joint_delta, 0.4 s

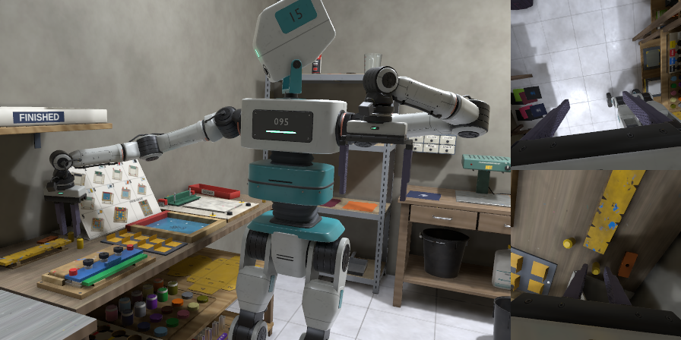R joints 39 64 -28 44 -120 91 -46, 369 -689 817, -14 -4 -99, 28 -96 0, 40. L joints 112 70 -91 114 -75 105 -134, 380 330 1079, 0 0 -100, 0 -100 0, 128. Torso joints 385. Base. Camera 1380 494 1275, -89 -42 -15, -43 90 3

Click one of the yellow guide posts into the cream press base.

R490494499492501482502460
